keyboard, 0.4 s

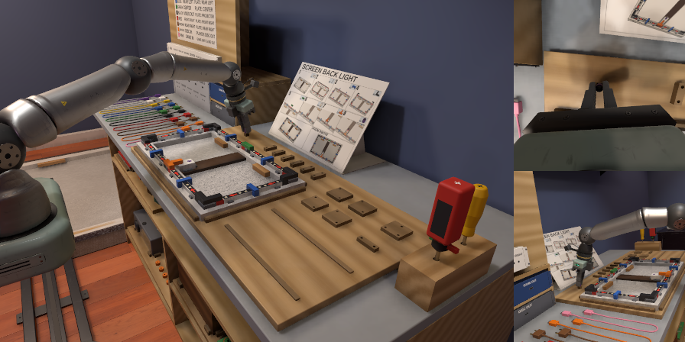R -40 455 1298, 23 95 21, 67 0 -74, 12. Camera 502, 0 44 90, 100 0 0

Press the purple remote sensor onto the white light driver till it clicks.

> a13 r45 s25 x12
